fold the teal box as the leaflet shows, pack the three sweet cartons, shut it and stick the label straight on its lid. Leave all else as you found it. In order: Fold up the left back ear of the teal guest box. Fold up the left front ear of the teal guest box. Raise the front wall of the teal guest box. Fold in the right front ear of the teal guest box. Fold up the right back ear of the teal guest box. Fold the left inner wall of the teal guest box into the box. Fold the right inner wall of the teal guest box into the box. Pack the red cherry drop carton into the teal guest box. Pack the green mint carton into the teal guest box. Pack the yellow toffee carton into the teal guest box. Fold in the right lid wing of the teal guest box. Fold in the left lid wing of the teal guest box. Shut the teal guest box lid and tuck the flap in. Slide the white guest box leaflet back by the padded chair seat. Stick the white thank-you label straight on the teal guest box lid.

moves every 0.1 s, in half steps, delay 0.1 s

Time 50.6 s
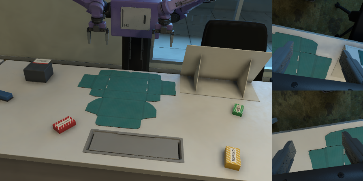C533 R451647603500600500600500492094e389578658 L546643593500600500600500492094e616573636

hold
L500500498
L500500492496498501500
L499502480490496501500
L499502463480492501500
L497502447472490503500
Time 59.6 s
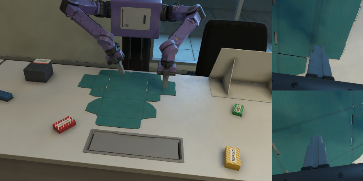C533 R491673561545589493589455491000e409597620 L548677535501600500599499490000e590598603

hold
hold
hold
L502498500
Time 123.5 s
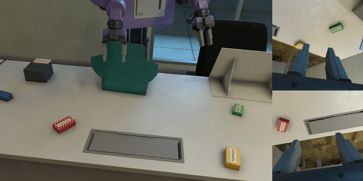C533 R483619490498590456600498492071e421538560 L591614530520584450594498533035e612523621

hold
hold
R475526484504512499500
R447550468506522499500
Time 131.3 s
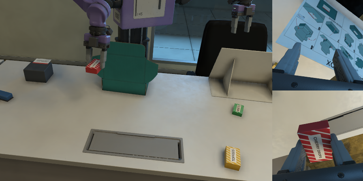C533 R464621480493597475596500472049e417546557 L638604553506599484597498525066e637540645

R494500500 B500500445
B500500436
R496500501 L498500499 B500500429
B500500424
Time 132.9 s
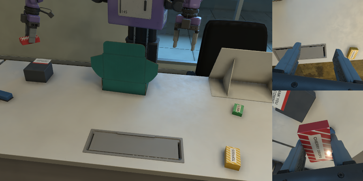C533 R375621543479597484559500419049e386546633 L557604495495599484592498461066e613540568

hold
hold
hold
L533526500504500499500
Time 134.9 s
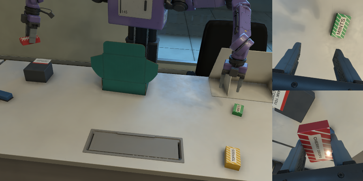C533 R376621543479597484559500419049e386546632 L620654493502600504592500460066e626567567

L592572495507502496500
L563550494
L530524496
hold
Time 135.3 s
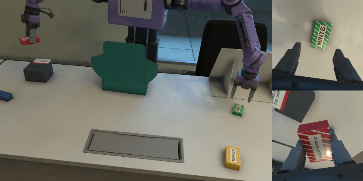C533 R376621543479597485559500419049e386546632 L635665492503600508591500459066e623572561

hold
hold
hold
L500522502500500500497
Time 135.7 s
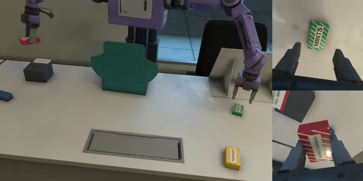C533 R375621543479597484559500419049e386546632 L635665492504600508591500459066e623572561

L500542506500502500500
L500554508500502500497
L500554508500502500500
L501552506500502500497
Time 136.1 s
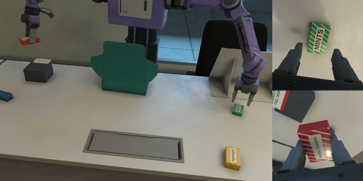C533 R375621543479597485559500419049e386546632 L635672493504600508591500458060e621575559

L501550506
L501548504
L503544503
L500530502
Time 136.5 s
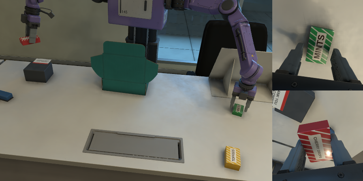C533 R375621543479597485559500419049e386546632 L635681494504600508590500457057e619579556

L500516502
L500504500498500500497
hold
L500498502500500500497
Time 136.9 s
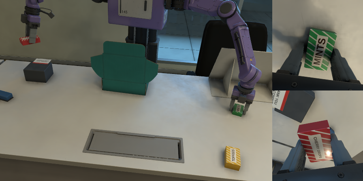C533 R375621543479597485559500419049e386546632 L635684494504600508590500457054e618580556

hold
L500500500500500500497
hold
L500500500500500500497
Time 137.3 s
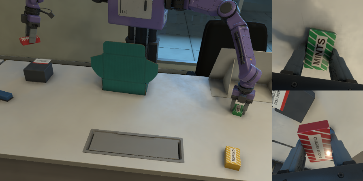C533 R375621543479597485559500419049e386546632 L635684494504600508590500457048e618580556

hold
L500500500500500500497
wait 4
L500470500e515486517
L500440502
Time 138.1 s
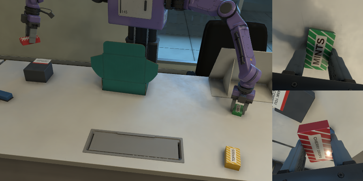C533 R375621543479597485559500419049e386546632 L635684494504600508590500457044e619579556

L495420503500498500500
L486420510
L468432519
L447444528500496500500
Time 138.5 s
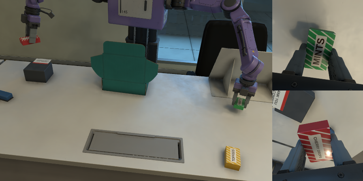C533 R376621543479597485559500419049e386546632 L634673494504600507591500458044e623574561

L424462542502494500500e534486553
L406472553502492500500e535500555
L394480560502492500500
L388480562500492502500
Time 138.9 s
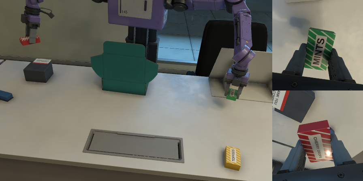C533 R376621543479597485559500419049e386546632 L621664502504600508592499461044e631571573

L386482562500492502500
L388482562500492502500e512510524
L388482563502492500500e505498511
L388482563502492500500e498484499
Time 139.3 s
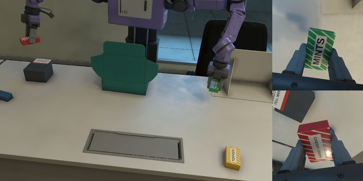C533 R376621543479597485559500419049e386546632 L601661513503600507594500466044e634573578

L388482563502492501500e491470488
L390482563500490502500e482460478
L390482563500490502500e471452466
L388482563502492501500e465444459
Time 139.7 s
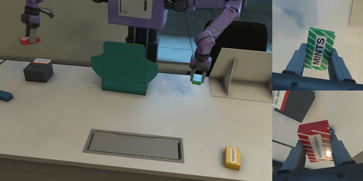C533 R375621543479597485559500419049e386546632 L581657524503600507596499471044e631566575

L388484563502492501500e454444450
L388484562502492501500e447448445
L387486560500492502500
L386488556500492502500
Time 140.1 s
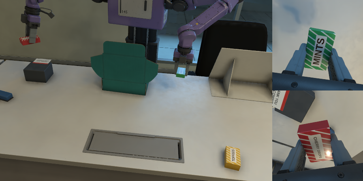C533 R375621543479597485559500419049e386546632 L564655533503600508597499475044e625559568

L384496548500492502500e408454430
L382502540502494501500e397464429
L380508532502494501500e387478430
L381512526503494503500e383486437
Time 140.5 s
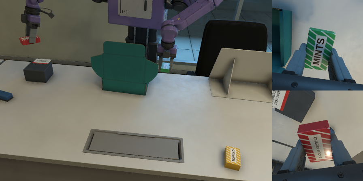C533 R375621543479597485559500419049e386546632 L542653542503600508598499480044e604549553

L380516522501494504500e380494444
L382520522501494504500e380502452
L396530520e391514460
L416538517e409524467
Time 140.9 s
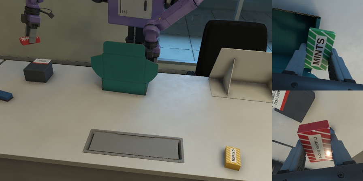C533 R375621543479597485559500419049e386546632 L524656546503600508599499483044e588547546

L449532511500498502500
L475518506
hold
hold
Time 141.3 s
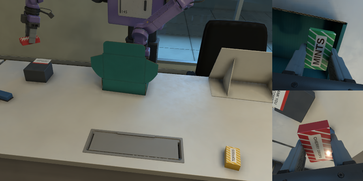C533 R375622543479597485559500419049e386546632 L514661548502600508599499484044e575550542

L499500502
L498504500
L498528500
L498554500
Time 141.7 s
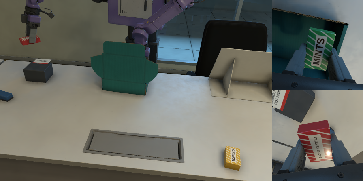C533 R375621543479597485559500419049e386546632 L513661548502600508599500484044e575551542

L500574500502502501500e474548480
L498580500e478554479
L500574500e481550482
L500562500e478544487
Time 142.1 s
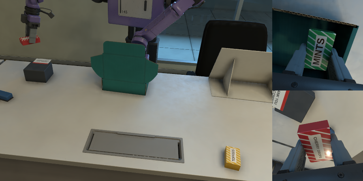C533 R375622543479597485559500419049e386546632 L513674548501600510599500484044e570560538

L500548500e479536491
L498538500e486526493
L500524500
hold
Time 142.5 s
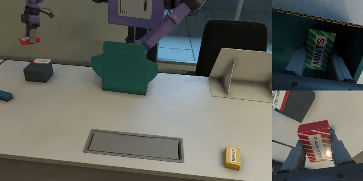C533 R375621543479597484559500419049e386546632 L513682548501600509599500483044e567564537

hold
hold
L500500500500500500507
hold
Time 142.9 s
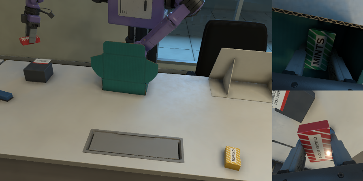C533 R375621543479597484559500419049e386546632 L513683548501600509599500484044e567565537

hold
hold
L500484500
L500458500
L500428502e528450513
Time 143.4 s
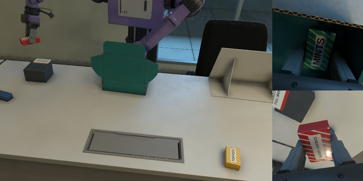C533 R375622543479597485559500419049e386546632 L513682548501600509599500484051e568563537

L501408504e536440520
L513406503e551444522
L534418496500500502500
L564444484501500504503
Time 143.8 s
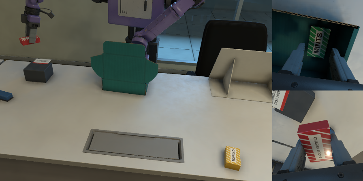C533 R375622543479597485559500419049e386546632 L513669548501600509599501484051e573555540

L594472470501500506500e618490534
L614490463501500506500e632510541
L622500461502500508500e637522552
L622500461502500508504e632528564
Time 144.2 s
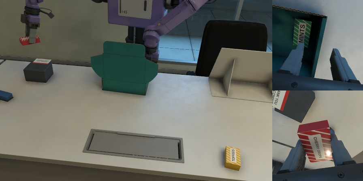C533 R375621543479597485559500419049e386546632 L530661543497599510599505484054e599553548

L622502459501500506500e626536573
L621498455501500506500e615542580
L618496452499498504500e602548584
L613490442497498505504e587550583
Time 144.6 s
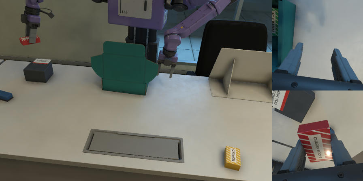C533 R375621543479597484559500419049e386546632 L551661535491599511598510484058e620560562

L608486438495496503500e571556577
L603480426493496504500
L599476419490494502500
L598472413488492501505
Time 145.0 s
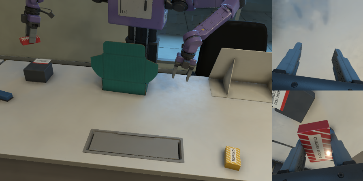C533 R376621543479597484559500419049e386546632 L567659526488599508598513485062e630568572

L597470411486492502500
L597468409486492502500
L597468409486492502500e503512505
L596466407486492502504
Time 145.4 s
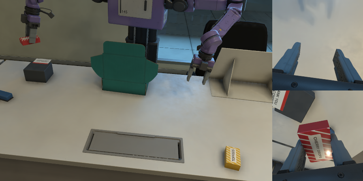C533 R375621543479597485559500419049e386546632 L586653508485599499598515489067e634575579

L595466410486492503500
L594466408486492503500
L592466408486492502500
L592466408484492502505
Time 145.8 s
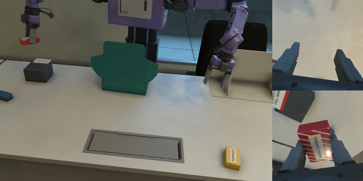C533 R375621543479597484559500419049e386546632 L600648494483598492598516492071e633572577

L593466410484492502500
L576472425486494503500
L546482453
hold
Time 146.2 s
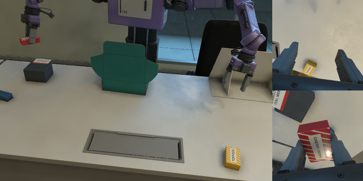C533 R375621543479597484559500419049e386546632 L616642479481597483598518495076e628567570

hold
hold
hold
hold
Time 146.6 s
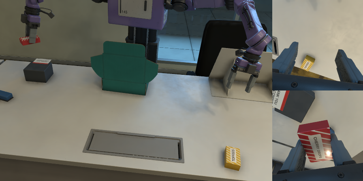C533 R375621543479597484559500419049e386546632 L618641476481596481598518495076e627567568

Le490478492
Le478456485
Le466440480
Le461442477
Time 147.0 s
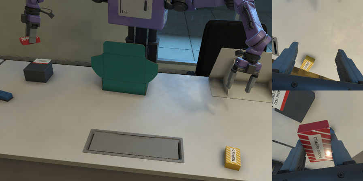C533 R376621543479597485559500419049e386546632 L618642476481596481598518495076e624561566

Le456446474
L502500501e452450473
Le447454470
Le445460469
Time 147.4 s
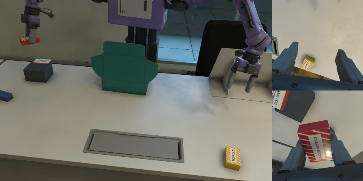C533 R375621543479597485559500419049e386546632 L618641476481596481598518495076e618554563

Le443466469
Le448476472
hold
hold
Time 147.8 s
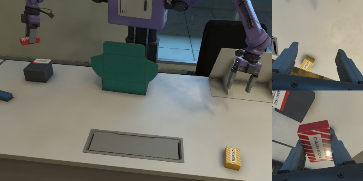C533 R375622543479597485559500419049e386546632 L618641477481596481598518495076e607547557

hold
hold
hold
hold
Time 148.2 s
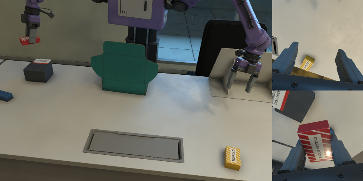C533 R376621543479597484559500419049e386546632 L618642477481596481598518495076e606547557

B500500495
B500500481
L498498499 B500500462
R497500503 B500500446
B500500437
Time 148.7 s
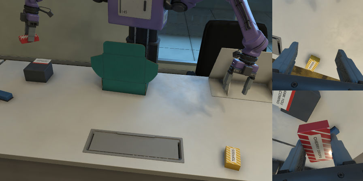C533 R369621553478597486553500415049e385546644 L607642469480596482598518488076e598547548

R495502505 L494498500 B500500436
L498500500 B500500441
R502498501 B500500453
R503496497 B500500469
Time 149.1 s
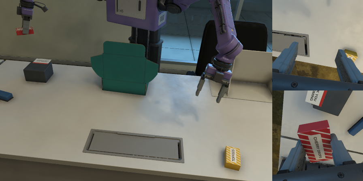C533 R356622578476597490539500408049e387546662 L576641457478596486594518472076e584547537

L506502500 B500500487
R503498495 L506502500
hold
hold
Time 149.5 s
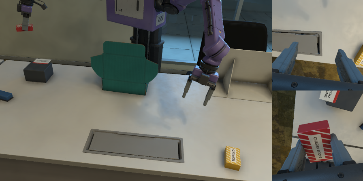C533 R353621586476597491534500406049e388546669 L567642453477596487593518467076e578547533

L500498500
hold
hold
hold
